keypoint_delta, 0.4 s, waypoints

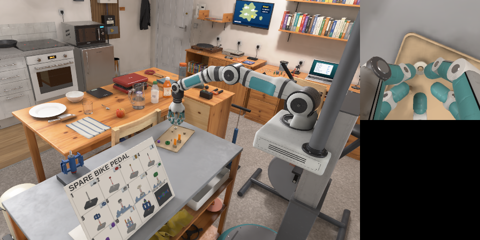R 29 802 1456, 0 100 0, 55 0 -83, 28, tips 0 -22 146, 21 -7 147, 13 18 147, -13 18 146, -21 -7 147. Base. Camera 1721, 3 47 88, 100 -7 0

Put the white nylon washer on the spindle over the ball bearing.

R502540501497500503502500495t500500500i500500500m500500500r500500500l500500500 B500500500
